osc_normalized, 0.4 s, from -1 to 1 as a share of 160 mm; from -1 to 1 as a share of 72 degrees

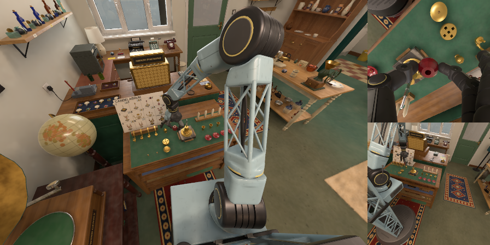R 595 180 196, 0 0 -100, 52 85 0, 36, tips 0 -32 176, 30 99 175, 0 28 177, -30 99 175. Base. Head -8 49. Camera 18 193 909, 65 -9 -75, -14 -99 0

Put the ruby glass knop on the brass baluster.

[0.255, -0.441, 0.281, 0.001, -0.001, -0.027, 0.72, 0.000, 0.000, 0.000, 0.000, 0.000, 0.000, 0.000, 0.000, 0.000, 0.000, 0.000, 0.000, 0.000, 0.000, 0.000, 0.000, 0.000]
